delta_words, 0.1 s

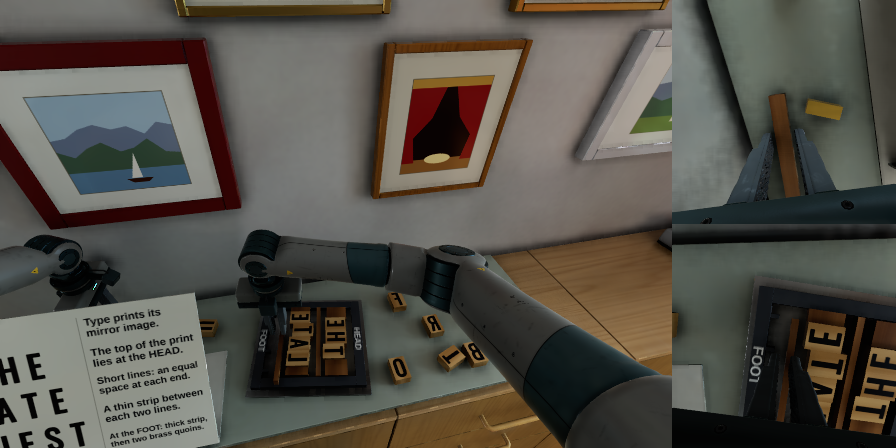R -134 659 434, 0 100 6, 100 0 3, 13. L -545 683 463, -1 99 10, 10 10 -99, 30. Base. Camera 717, 0 62 78, 100 -1 0

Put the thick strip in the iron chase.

R left 11 near 13 tipaway 0 close 13 L down 4 near 4 tipnear 2 B500500500
